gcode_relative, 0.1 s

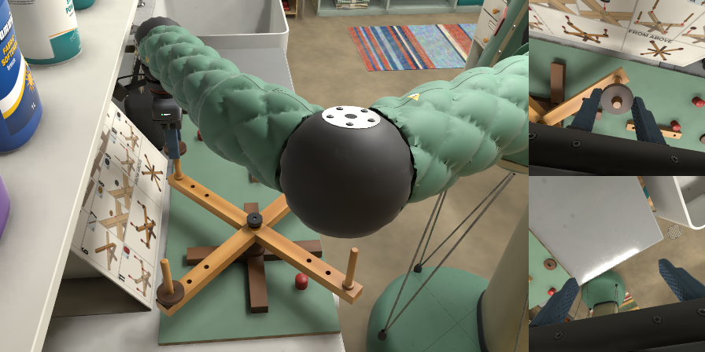R 733 -333 271, 0 0 -100, 0 -100 0, 110. L 745 311 181, 0 1 -100, 31 -95 -1, 43. Camera 399 1017 769, 17 -73 -66, -97 -24 1

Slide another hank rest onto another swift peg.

T2 G91 G1 X0.2 Y0.3 Z-5.1 A0.0 B0.0 C0.0 S37.6
